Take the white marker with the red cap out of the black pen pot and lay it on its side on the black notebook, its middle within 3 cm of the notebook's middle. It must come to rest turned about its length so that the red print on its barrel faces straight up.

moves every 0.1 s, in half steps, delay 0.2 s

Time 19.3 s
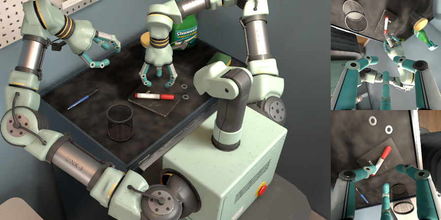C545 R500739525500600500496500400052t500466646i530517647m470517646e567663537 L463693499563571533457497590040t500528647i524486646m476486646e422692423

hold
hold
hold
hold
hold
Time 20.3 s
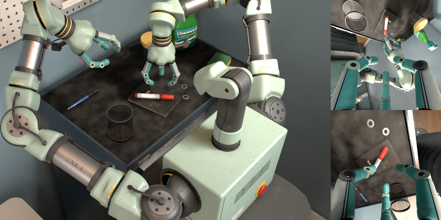C545 R501738524500600500496500400052t500466646i530517647m470517646e569662536 L463693499563571533457497590040t500528647i524486646m476486646e422692423

hold
hold
hold
hold
hold
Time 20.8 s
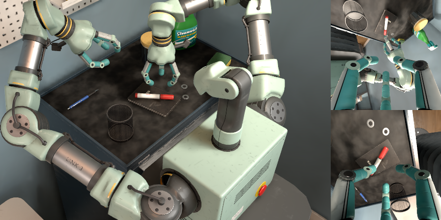C545 R501738524500600500496500400052t500466646i530517647m470517646e569662536 L463693499563571533457497590040t500528647i524486646m476486646e422692423

done
